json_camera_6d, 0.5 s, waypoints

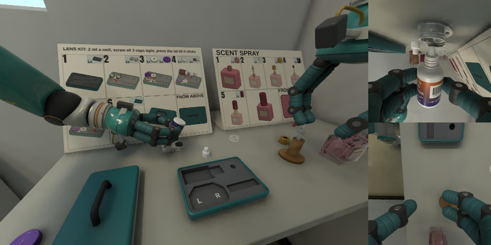R 228 -2 200, 0 90 43, -30 -41 86, 32, tips 0 -25 145, 12 24 147, -12 24 147. L -28 17 310, 96 20 22, -11 -43 89, 26, tips 0 22 145, 12 -21 146, -12 -21 146. Base. Head -14 26. Camera 216, 0 -90 -44
{"right": {"position": [0.228, -0.002, 0.200], "rotation": [-0.954, 0.129, -0.270, -0.299, -0.410, 0.862], "gripper": 0.032, "thumb": [0.000, -0.025, 0.145], "index": [0.012, 0.024, 0.147], "middle": [-0.012, 0.024, 0.147]}, "left": {"position": [-0.028, 0.017, 0.310], "rotation": [-0.273, 0.879, 0.391, -0.110, -0.432, 0.895], "gripper": 0.026, "thumb": [0.000, 0.022, 0.145], "index": [0.012, -0.021, 0.146], "middle": [-0.012, -0.021, 0.146]}, "base": [0.000, 0.000, 0.000], "head": [-0.249, 0.450]}

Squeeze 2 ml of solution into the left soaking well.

{"right": {"position": [0.228, -0.002, 0.200], "rotation": [-0.954, 0.129, -0.270, -0.299, -0.410, 0.862], "gripper": 0.032, "thumb": [0.000, -0.026, 0.146], "index": [0.012, 0.024, 0.147], "middle": [-0.012, 0.024, 0.147]}, "left": {"position": [-0.028, 0.017, 0.310], "rotation": [-0.273, 0.879, 0.391, -0.110, -0.432, 0.895], "gripper": 0.011, "thumb": [0.000, 0.009, 0.140], "index": [0.012, -0.010, 0.142], "middle": [-0.012, -0.012, 0.143]}, "base": [0.000, 0.000, 0.000], "head": [-0.249, 0.448]}
